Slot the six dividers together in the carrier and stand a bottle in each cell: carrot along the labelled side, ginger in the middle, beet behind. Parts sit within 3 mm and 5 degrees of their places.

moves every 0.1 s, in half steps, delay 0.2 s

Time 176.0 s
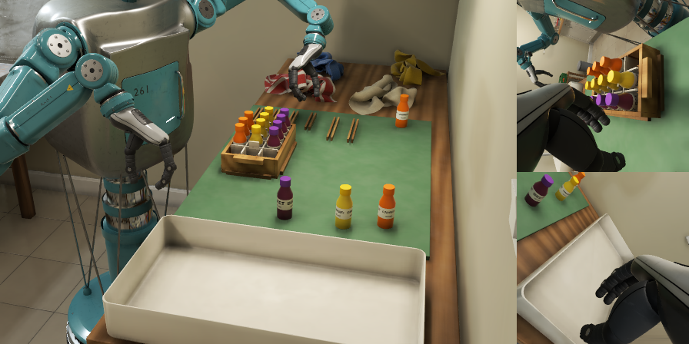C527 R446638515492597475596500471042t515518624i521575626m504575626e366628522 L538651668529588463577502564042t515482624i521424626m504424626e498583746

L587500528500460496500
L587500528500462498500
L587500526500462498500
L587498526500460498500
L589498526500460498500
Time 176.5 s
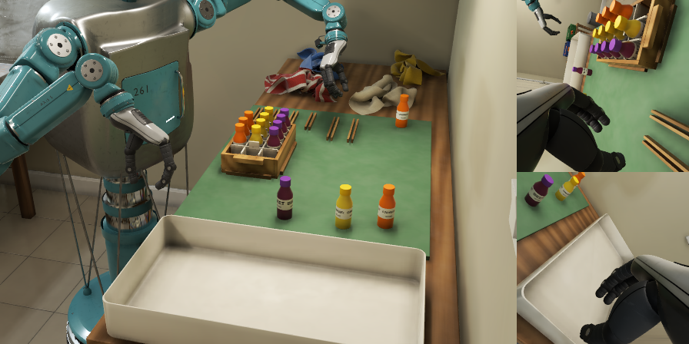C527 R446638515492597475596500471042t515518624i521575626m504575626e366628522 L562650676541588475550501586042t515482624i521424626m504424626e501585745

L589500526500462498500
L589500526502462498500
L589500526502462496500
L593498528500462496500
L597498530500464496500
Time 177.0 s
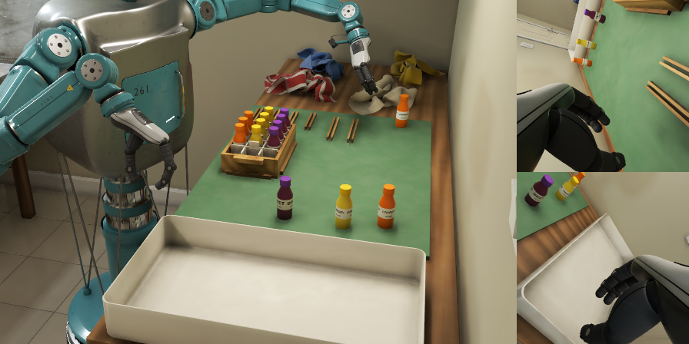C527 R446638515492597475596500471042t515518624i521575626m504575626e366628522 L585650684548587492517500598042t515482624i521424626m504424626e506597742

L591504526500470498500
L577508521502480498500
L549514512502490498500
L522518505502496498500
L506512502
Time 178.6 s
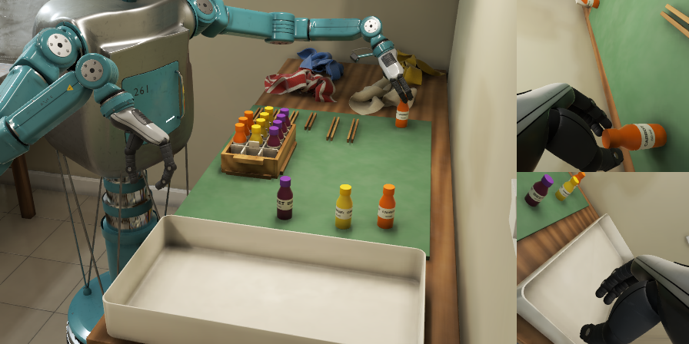C527 R446638515492597475596500471042t515518624i521575626m504575626e366628522 L609661692550587505490500600026t515475625i521434626m504434626e517619726

Lt500495500i500502500m500506500
Lt500500499i500501499m500506499
Lt500496499i500506499m500502499
Lt501490498i500509498m500502498
Lt501485496i500511497m500503498
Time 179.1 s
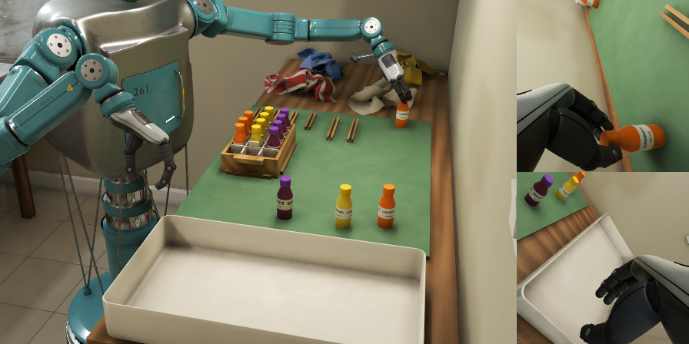C527 R446638515492597475596500471042t515518624i521575626m504575626e366628522 L609661692549587505490500599020t515474625i521437626m504440626e517619726

L498490500
L494480498500502500500i499510497
L474470495500506498500
L447466488500514498500t502486497
L425466485500522500500t502485496i499511496m500504498
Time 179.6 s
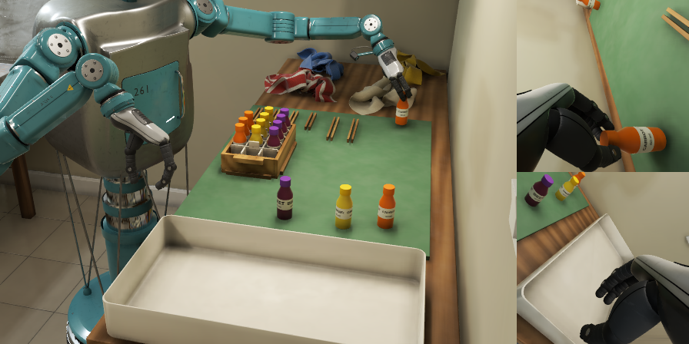C527 R446638515492597475596500471042t515518624i521575626m504575626e366628522 L607658691550587504492500600018t514472624i522439626m504440625e515617729

L411470482500532502500
L407474480500538502500
L409474478500540500500e473368527
L413474478498538500500e477386513
L415474484498536502500e471428513
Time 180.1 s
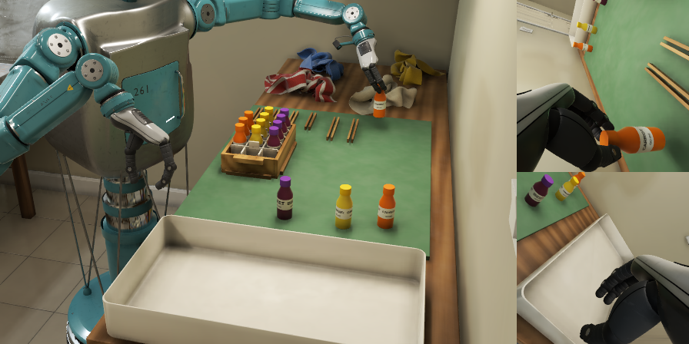C527 R446638515492597475596500471042t515518624i521575626m504575626e366628522 L587651687550587493516499599018t514472624i522439626m504440625e507602741

L413476484498538502500e469462517
L413476482498540502500e469480519
L413476482500540500500e473482515
L415474482500538500500e473486515
L415474482500538502500e473490515
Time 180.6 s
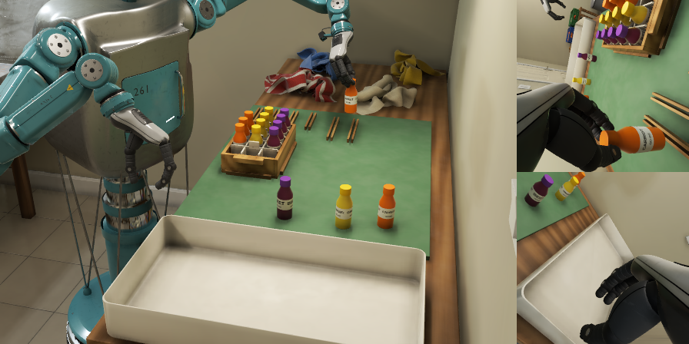C527 R446638515492597475596500471042t515518624i521575626m504575626e366628522 L564645681544587476548500588018t514472624i522439626m504440625e500583745

L415476482500540502500
L415476480500540500500
L415476480498538500500
L415476480498538502500
L417476482500538502500
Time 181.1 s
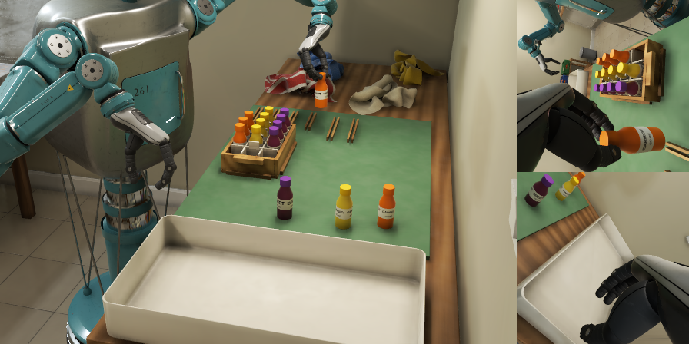C527 R446638515492597475596500471042t515518624i521575626m504575626e366628522 L542638675534587463575499566018t514472624i522439626m504440625e493579749

L417476480500538500500
L417476480500538500500
L415476480500540502500e498494500
L415476480500538502500t503485496i499512496
L413484478500534502500
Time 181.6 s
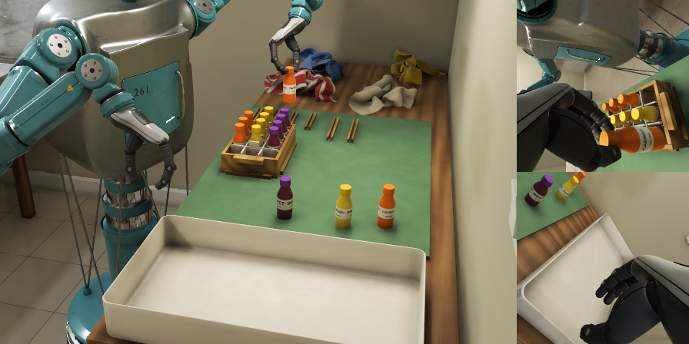C527 R446638515492597475596500471042t515518624i521575626m504575626e366628522 L519632670519587454593499537018t514472624i522439626m504440625e489577750

L415494478498530500500
L431514483498522502500
L456534490500514502500
L478554495
L492564498
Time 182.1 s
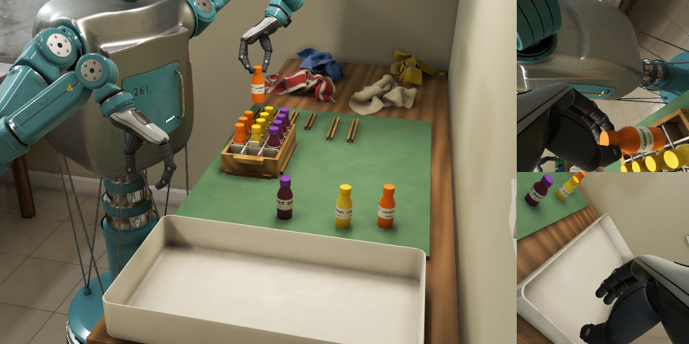C527 R446638515492597475596500471042t515518624i521575626m504575626e366628522 L498632665506587450599500512018t515472624i522439626m504440625e489577750

L500552500
L500532502
L500514500
hold
L500500500
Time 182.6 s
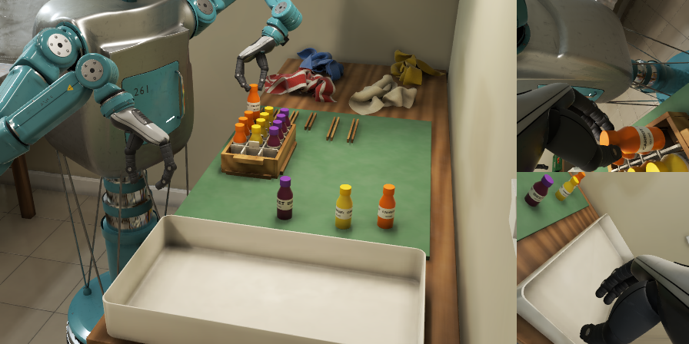C527 R446638515492597475596500471042t515518624i521575626m504575626e366628522 L496644664505587450600500510018t515472624i522439626m504440625e493580749

hold
hold
L498504500504500500500
L496508500508500502500
L498520500
L500530500
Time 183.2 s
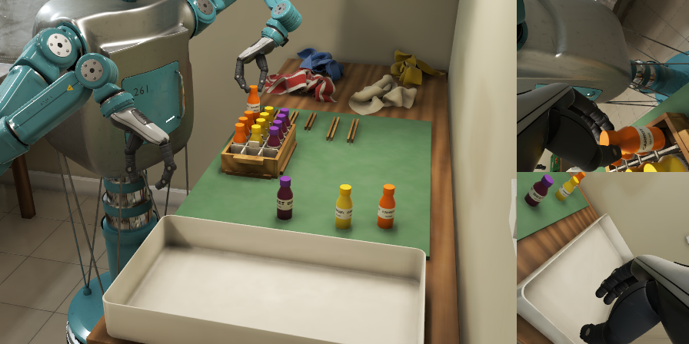C527 R446638515492597475596500471042t515518624i521575626m504575626e366628522 L496645664505588452599500510018t515472624i522439626m504440625e493580749

L500542500m501503499
L498550500
L500546500
L500534500
L500522500
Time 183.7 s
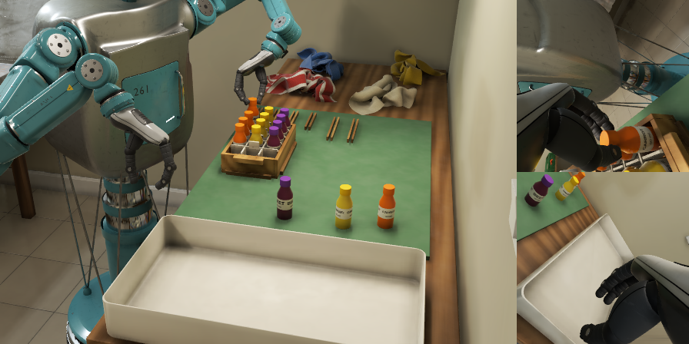C527 R446638515492597475596500471042t515518624i521575626m504575626e366628522 L495655664504588454599501510018t515472624i522439626m505440625e497584748

L500514500
hold
hold
hold
Lt501492498i499506498m500502499
Lt499500500i500501500m500501500
